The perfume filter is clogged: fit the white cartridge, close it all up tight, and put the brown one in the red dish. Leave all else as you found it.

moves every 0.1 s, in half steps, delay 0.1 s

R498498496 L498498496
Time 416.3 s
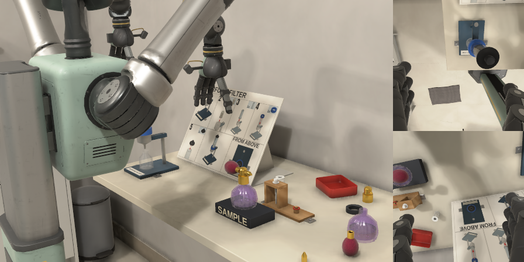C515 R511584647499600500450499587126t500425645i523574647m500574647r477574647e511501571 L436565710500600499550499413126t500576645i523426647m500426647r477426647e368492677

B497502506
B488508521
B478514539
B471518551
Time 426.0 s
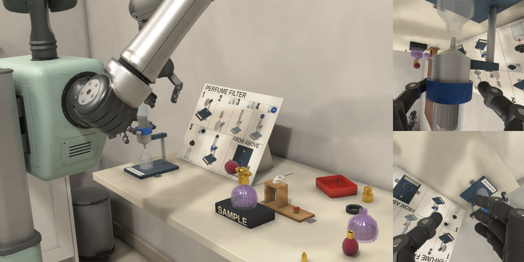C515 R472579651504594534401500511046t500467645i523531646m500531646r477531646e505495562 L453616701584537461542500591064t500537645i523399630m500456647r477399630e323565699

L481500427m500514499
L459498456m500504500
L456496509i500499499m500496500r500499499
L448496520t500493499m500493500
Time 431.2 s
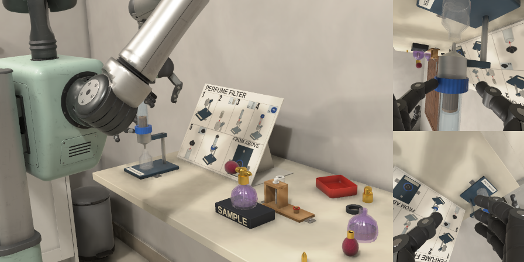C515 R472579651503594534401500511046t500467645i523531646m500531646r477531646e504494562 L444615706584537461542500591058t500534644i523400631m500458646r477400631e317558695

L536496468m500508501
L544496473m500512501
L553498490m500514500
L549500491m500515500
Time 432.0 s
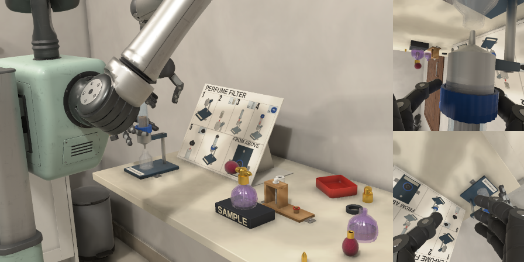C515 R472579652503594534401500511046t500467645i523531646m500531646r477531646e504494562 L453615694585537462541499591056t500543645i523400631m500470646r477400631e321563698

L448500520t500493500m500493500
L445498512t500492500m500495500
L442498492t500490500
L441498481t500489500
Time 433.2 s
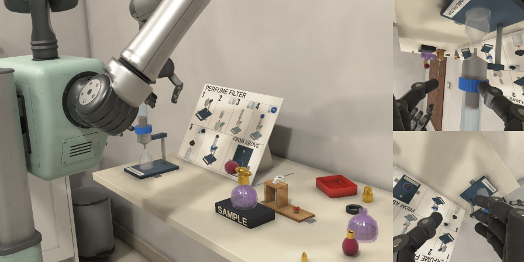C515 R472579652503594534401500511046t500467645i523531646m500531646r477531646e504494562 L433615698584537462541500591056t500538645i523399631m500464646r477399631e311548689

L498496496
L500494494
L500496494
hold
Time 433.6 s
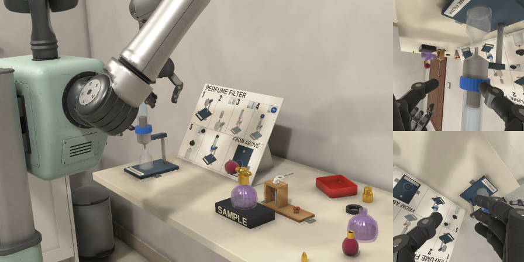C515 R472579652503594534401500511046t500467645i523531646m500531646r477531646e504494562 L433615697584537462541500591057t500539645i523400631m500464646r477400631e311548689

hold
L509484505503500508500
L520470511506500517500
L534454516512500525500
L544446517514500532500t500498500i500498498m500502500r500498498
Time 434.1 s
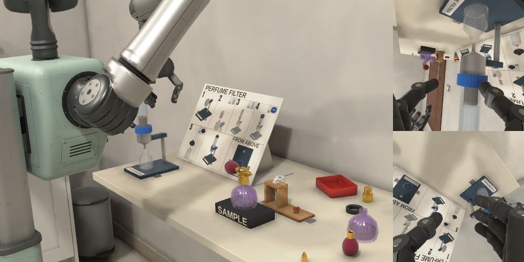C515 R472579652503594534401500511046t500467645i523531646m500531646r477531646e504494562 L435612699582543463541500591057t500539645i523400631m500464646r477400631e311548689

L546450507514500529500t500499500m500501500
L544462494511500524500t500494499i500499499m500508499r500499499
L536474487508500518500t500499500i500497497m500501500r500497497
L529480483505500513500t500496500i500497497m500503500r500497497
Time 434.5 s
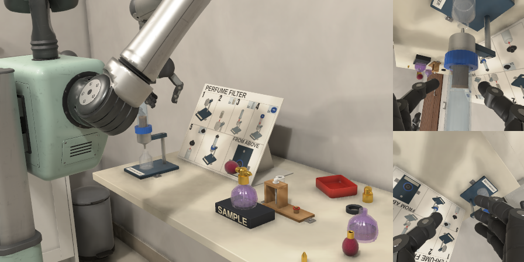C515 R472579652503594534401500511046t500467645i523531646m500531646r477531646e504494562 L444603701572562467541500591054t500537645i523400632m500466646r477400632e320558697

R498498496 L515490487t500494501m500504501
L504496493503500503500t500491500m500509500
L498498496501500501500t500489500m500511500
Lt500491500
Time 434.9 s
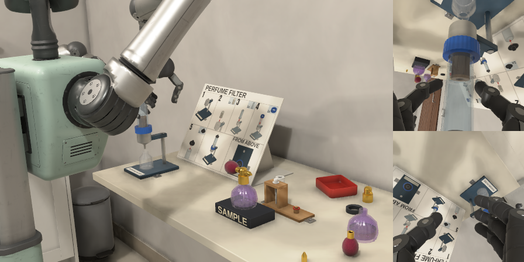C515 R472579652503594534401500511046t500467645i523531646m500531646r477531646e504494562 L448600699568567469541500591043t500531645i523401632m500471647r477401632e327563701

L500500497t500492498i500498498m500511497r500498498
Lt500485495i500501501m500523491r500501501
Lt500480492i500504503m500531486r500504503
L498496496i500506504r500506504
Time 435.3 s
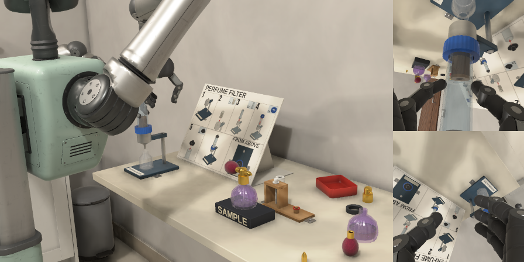C515 R472579652503594534401500511046t500467645i523531646m500531646r477531646e504494562 L448600699568567469541500591034t500527645i523402633m500476646r477402633e327564701

L498492496t500478492i500506505m500532487r500506505
L500490497i500507504r500507504
L501488496i500507504r500507504
L501488496i500507504r500507504
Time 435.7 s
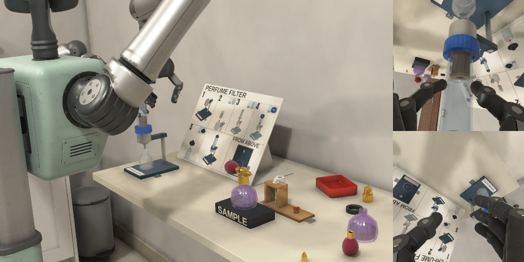C515 R472579652503594534401500511046t500467645i523531646m500531646r477531646e504494562 L448600699568567469541500591033t500527645i523409638m500476646r477409638e327563701

L500488497i500507504m500532486r500507504
L500486497i500507504r500507504
hold
hold
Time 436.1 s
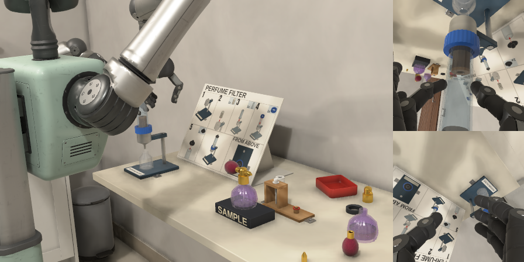C515 R472579652503594534401500511046t500467645i523531646m500531646r477531646e504494562 L448597699568567469541500591033t500526645i523417643m500476646r477418643e328563702

hold
L498504496t500489497m500517495
L498508496t500501500i500499500m500501500r500499500
L500506497m500499500
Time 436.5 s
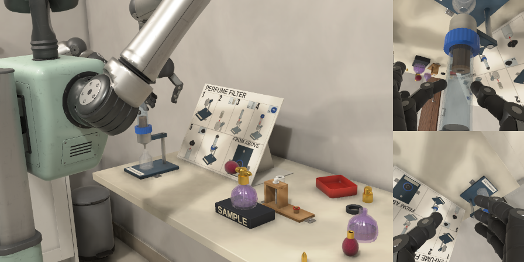C515 R472579652503594534401500511046t500467645i523531646m500531646r477531646e504494562 L448598699568567469541500591033t500527645i523420644m500476646r477420645e328563702

hold
Lt500501500
Lm500500499
Lt500505500i500499499m500495500r500499499
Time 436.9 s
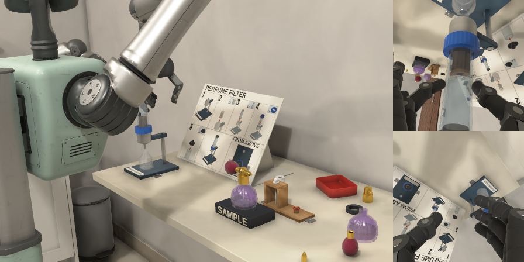C515 R472579652503594534401500511046t500467645i523531646m500531646r477531646e504494562 L448598699568567469541500591037t500529645i523419644m500474647r477419644e327564702

Lt500509500i500491494m500490500r500491494
Lt500511500i500485490m500489500r500485491
Lt500507500i500484489m500493500r500484489
L497498497t500503500i500488491r500488491
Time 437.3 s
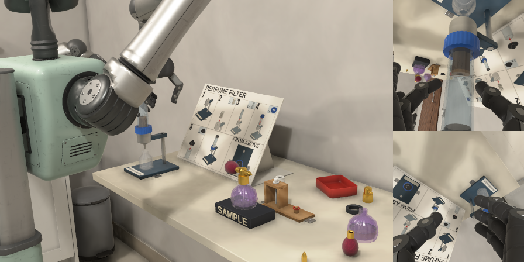C515 R472579652503594534401500511046t500467645i523531646m500531646r477531646e504494562 L448599699568567469541500591052t500536645i523412640m500466646r477412640e327564702

L487502502498500496500i500492494r500492493
L476508508497500492500i500495496r500495496
L467526518492500482500r500497497
L461546530488500472500i500499499
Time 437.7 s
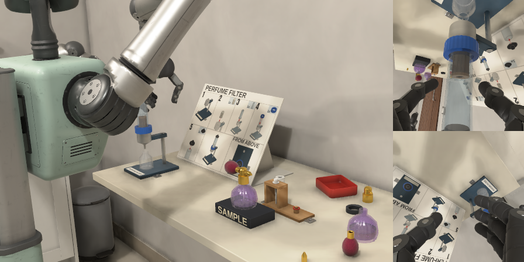C515 R472579652503594534401500511046t500467645i523531646m500531646r477531646e504494562 L446599700569565468541500591058t500538645i523399630m500463646r477399631e323561699

L472560539486500465500
L489568539486500465500
L508554524489500473500r500499500
L523526502495498487500
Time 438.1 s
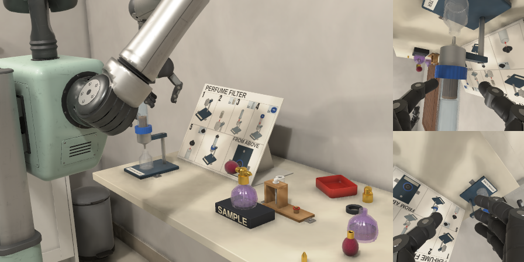C515 R472579652503594534401500511046t500467645i523531646m500531646r477531646e504494562 L441611708582544462542501591058t500538645i523398630m500463646r477398629e317555694

L528506479500498494500
L530498462m500504500
L536496462m500508500
L543496472m500509500
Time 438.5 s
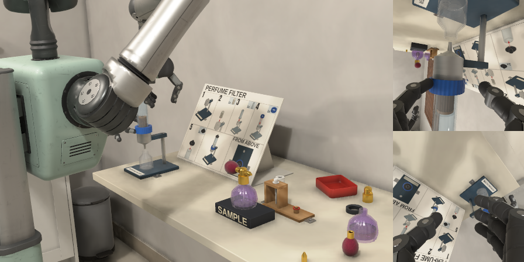C515 R472579652503594534401500511046t500467645i523531646m500531646r477531646e504494562 L445615705584537461542500591065t500538645i523398630m500456646r477397629e318559696

L551496487m500511500
L554496498m500512500
L526498467m500512500
L488498425m500511499
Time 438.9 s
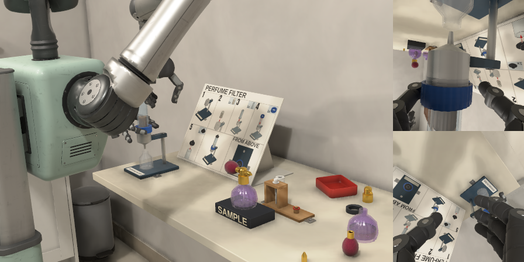C515 R472579652503594534401500511046t500467645i523531646m500531646r477531646e504494562 L455615701585537461542500591062t500538645i523398629m500459647r477397629e324567699

L463496446m500504500
L458494501m500497500
L448500520t500493500m500495500
L445498515t500490500m500495500
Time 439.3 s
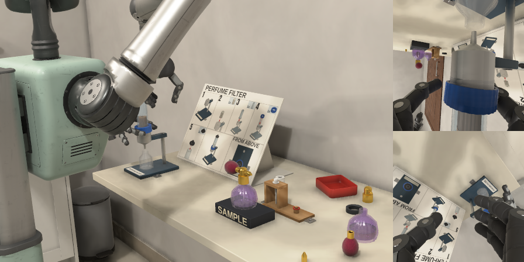C515 R472579652503594534401500511046t500467645i523531646m500531646r477531646e504494562 L452615694585537462541499591060t500546645i523398629m500468646r477397629e319560696

L442498498t500489499
L443498482t500487499
L484496518t500486499
L533494570t500488499
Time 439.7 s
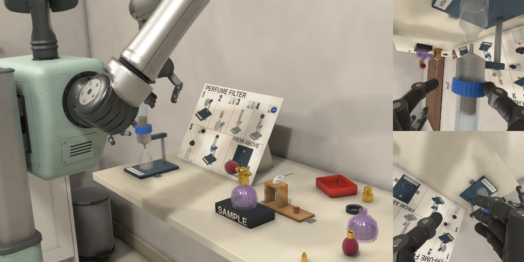C515 R472579652503594534401500511046t500467645i523531646m500531646r477531646e504494562 L438615697585537463540500592062t500543645i523398629m500463646r477397629e314549691

L551496559t500497500
L541500506t500503500
L534498472t500505501
L540496469501498501500m500510500
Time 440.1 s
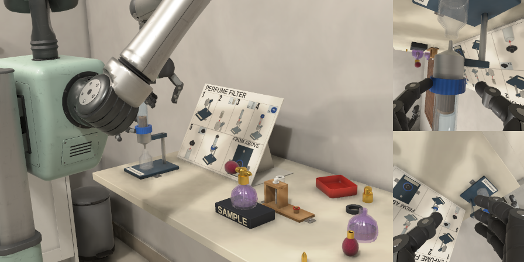C515 R472579652503594534401500511046t500467645i523531646m500531646r477531646e504494562 L445615705584537461542500591062t500534644i523398629m500454646r477397629e318559696

L549498483t500503500m500512500
L554498495t500502500m500512500
L526498469m500512499
L488500425m500511499
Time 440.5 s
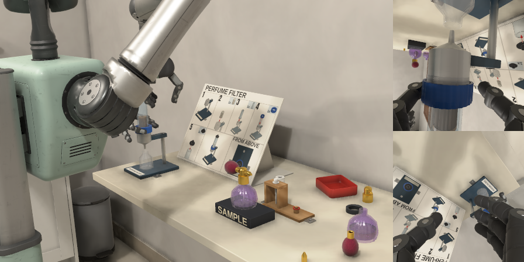C515 R472579652503594534401500511046t500467645i523531646m500531646r477531646e504494562 L455614701584537461542500591061t500538645i523398629m500459647r477397629e324567699

L461498445m500504500
L456494500m500497500
L448500520t500493500m500495501
L444500516t500490500m500495500
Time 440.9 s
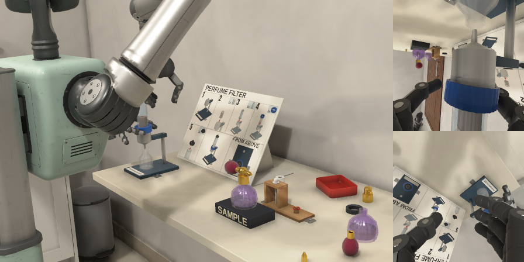C515 R472579652503594534401500511046t500467645i523531646m500531646r477531646e504494562 L451614695585538462541500591061t500546645i523398629m500468646r477397629e319560696

L441500499t500489500
L439498481t500487499e474454473
L448496482t500486499e482462478
L463496496t500488499e493476488
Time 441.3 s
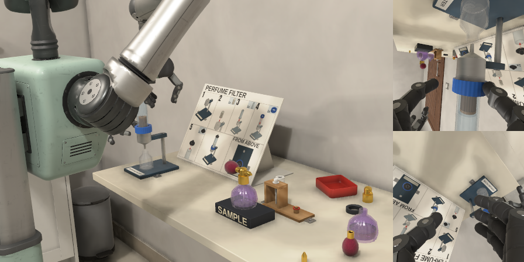C515 R472579652503594534401500511046t500467645i523531646m500531646r477531646e504494562 L438615697585538463540500591062t500543645i523398629m500463646r477397629e313549691

L479500505t500497500
Lt500503500
Lt500505500
L497498497
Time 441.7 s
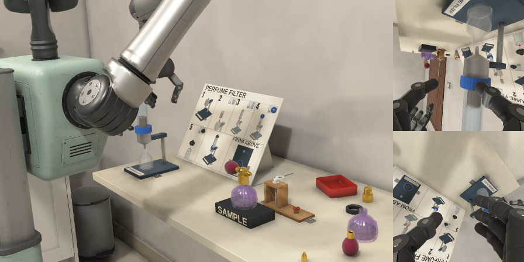C515 R472579652503594534401500511046t500467645i523531646m500531646r477531646e504494562 L433614697585537462541500591053t500534644i523398629m500463646r477397629e312545689

L498496496t500503500
L507488501503500506500
L519476509506500514500
L532458516511500524500
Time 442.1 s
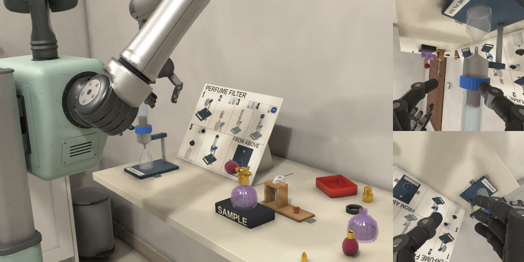C515 R472579652503594534401500511046t500467645i523531646m500531646r477531646e504494562 L433614698584539462541500591057t500538644i523398629m500463646r477397629e312545689

L543446518514500532500t500499500m500501500
L546448510514500532500t500497500m500504500
L544460497511500524500t500496500i500501501m500507499r500501501
L536472487508500518500t500500501i500499500m500501500r500500499
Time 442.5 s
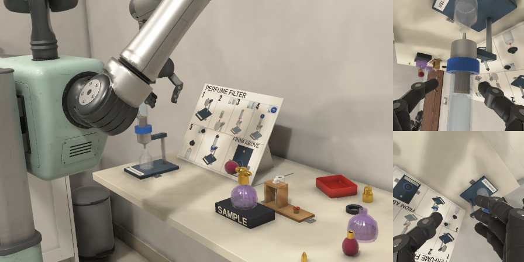C515 R472579652503594534401500511046t500467645i523531646m500531646r477531646e504494562 L442605701574558466541500591056t500537644i523398629m500464646r477397629e317553694

L532480483506500514500t500497500m500502500
L518490487505500510500t500494501m500504501r500499499
L505496491t500491500m500508500
Lt500489500m500510500
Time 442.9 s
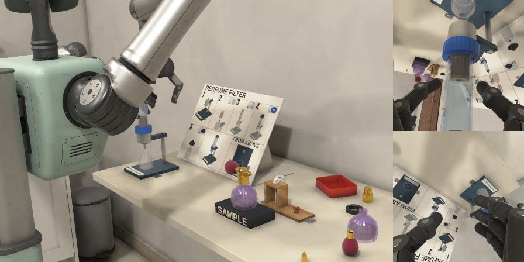C515 R472579652503594534401500511046t500467645i523531646m500531646r477531646e504494562 L448600699568567469541500591049t500534645i523398630m500468646r477400632e328567701

Lt500488500m500511500
Lt500494498i500501500m500509497r500499499
Lt500487495i500503503m500520492r500502502
L501498496t500480492i500506505m500531486r500506505
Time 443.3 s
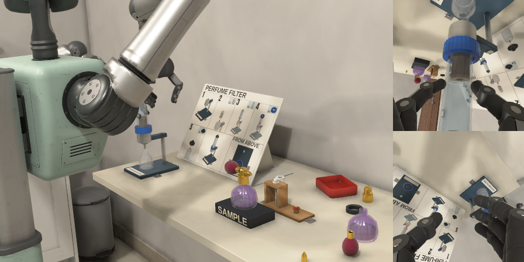C515 R472579652503594534401500511046t500467645i523531646m500531646r477531646e504494562 L448600699568567470541500591035t500527646i523399631m500474647r477399631e328567702

L501496496i500506505m500529488r500507506
L500492497t500478492i500507505m500530487r500508506
L498490496i500506504
L498488496i500504503r500504503
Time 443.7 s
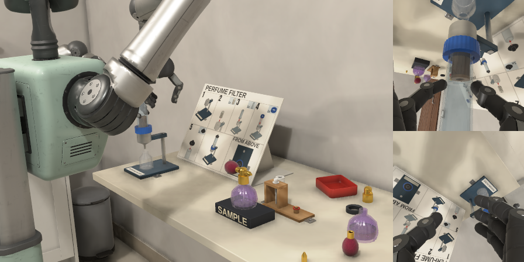C515 R472579652503594534401500511046t500467645i523531646m500531646r477531646e504494562 L448600699567567469541500591033t500527645i523406637m500476646r477407637e328567702

L500488497i500505503
L500488497
L500488497
L500490497i500503502
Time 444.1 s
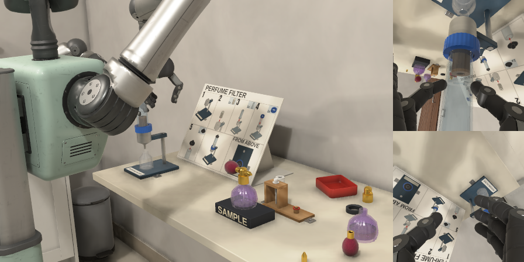C515 R472579652503594534401500511046t500467645i523531646m500531646r477531646e504494562 L448598699567567469541500591033t500526644i523413641m500476646r477411640e329567702

Li500504502
hold
L498498496
L498496496i500502501r500501500
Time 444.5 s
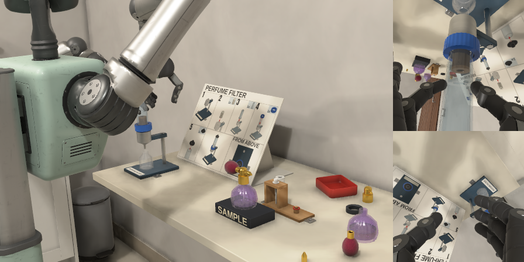C515 R472579652503594534401500511046t500467645i523531646m500531646r477531646e504494562 L448597699567567469541500591033t500526644i523417643m500476646r477411640e329567702

R496500502 L498484496
R493502510500498500500 L500466497
R485506525500496500500 L500440497i500502501r500504502
R476510540500494500500 L499418499499500499500r500506503e523486513
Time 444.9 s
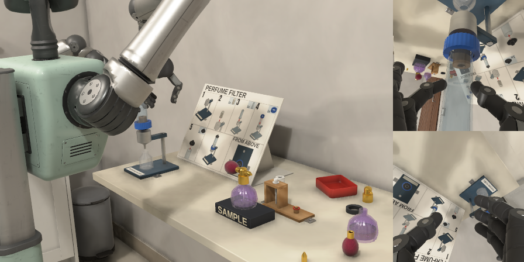C515 R471579653503594534401500510046t500467645i523531646m500531646r477531646e503494564 L448594699567567470541500591033t500526644i523419644m500476646r477412640e330567703

R466512556500492500500 L482422513e507472507
R458516568500492500500 L461442532r500505503e489468498
R454518575501490499500 L442466550r500505502e470468485
R454518575501490499500 L430486560
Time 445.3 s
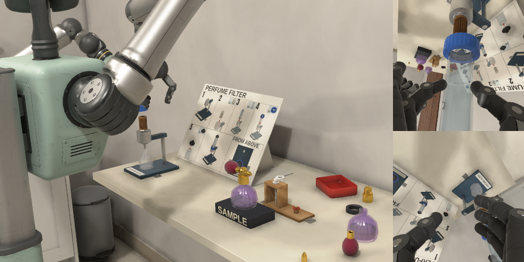C515 R465582665501594533400500505046t500467645i523531646m500531646r477531646e498496576 L444579703568567469541500591033t500526644i523420645m500476646r477418643e331562704

R456516574501490501500 L426496565
R459516574501490501500 L430500563
R464516565503492500500 L445500550501500501500
R469514553503494500500 L460498534
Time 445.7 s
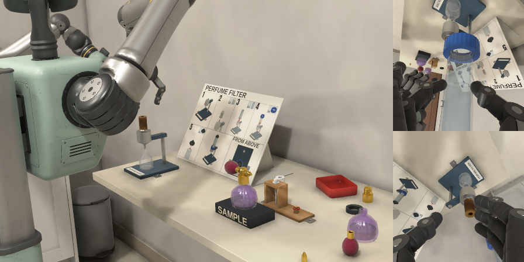C515 R456586683499594533400500498046t500467645i523531646m500531646r477531646e488500591 L429578717568566469541500591033t500526644i523420645m500476646r477422645e324557699

R479508535500496500500 L478498515
R488502519500496500500e474506519 L493498502
R493500507
hold
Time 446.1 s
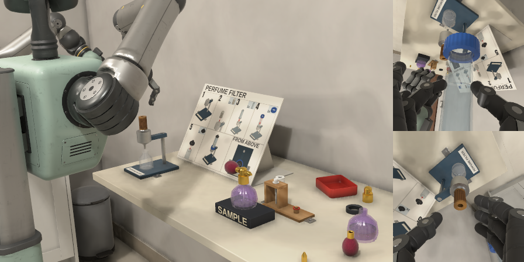C515 R451589692498594533400500494046t500467645i523531646m500531646r477531646e481503599 L424578723568567469541500591033t500526644i523420645m500476646r477422645e323557699

hold
hold
hold
hold
hold
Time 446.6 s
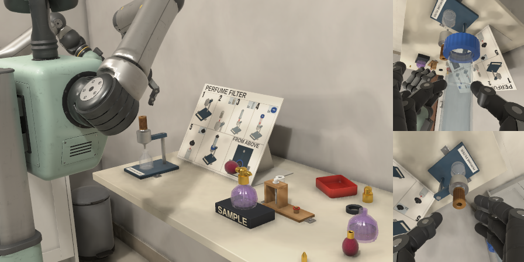C515 R450589693498594534400500494046t500467645i523531646m500531646r477531646e481503599 L424578723568567469541500591033t500526644i523420645m500476646r477422645e323557699

R500496494
hold
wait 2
R500506500t500501500
R499518504t500504499i500498500m500498500r500498500
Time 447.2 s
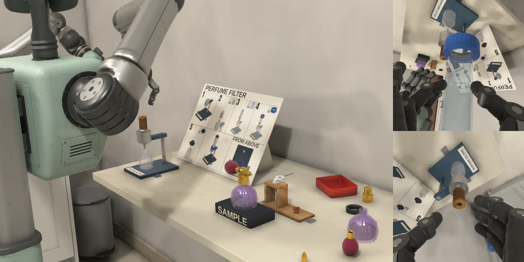C515 R450589692498594534400500494046t500467645i523531646m500531646r477531646e481503599 L424578723568567469541500591033t500526644i523420645m500476646r477422645e323557699

R499534513t500501500i500499500m500499500r500499500
R501544520t500503500i500499500m500499500r500499500
R499550521t500506499i500497499m500497499r500497499
R498550520t500501500i500499500m500499500r500499500
